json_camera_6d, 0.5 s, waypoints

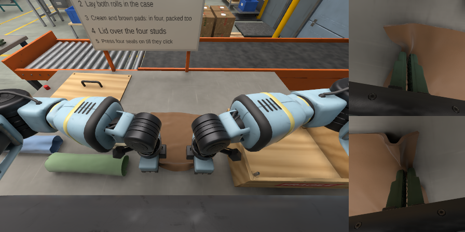R 81 169 447, 0 62 79, -2 79 -62, 4. L -68 165 451, 1 61 79, 2 -79 61, 4. Base. Head 0 53. Camera 479, 0 -60 -80
{"right": {"position": [0.081, 0.169, 0.447], "rotation": [1.000, 0.012, -0.015, -0.019, 0.787, -0.617], "gripper": 0.004}, "left": {"position": [-0.068, 0.165, 0.451], "rotation": [-1.000, -0.007, 0.016, 0.016, -0.792, 0.611], "gripper": 0.004}, "base": [0.000, 0.000, 0.000], "head": [0.001, 0.925]}

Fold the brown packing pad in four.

{"right": {"position": [0.081, 0.182, 0.436], "rotation": [1.000, 0.012, -0.015, -0.019, 0.785, -0.619], "gripper": 0.004}, "left": {"position": [-0.069, 0.178, 0.441], "rotation": [-1.000, -0.007, 0.017, 0.016, -0.789, 0.614], "gripper": 0.004}, "base": [0.000, 0.000, 0.000], "head": [0.001, 0.925]}
